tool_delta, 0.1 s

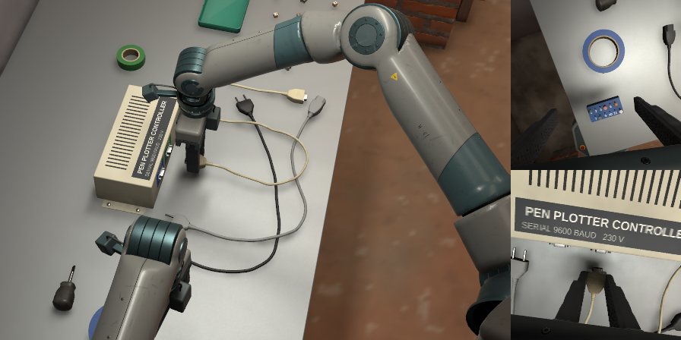R -45 1379 1017, 0 100 0, 20 0 98, 30. L -79 1238 576, 0 100 0, 36 0 93, 128. Camera 2291, 4 81 58, 100 -5 0

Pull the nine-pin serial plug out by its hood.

R499500515500500500488 L500500500500500500500
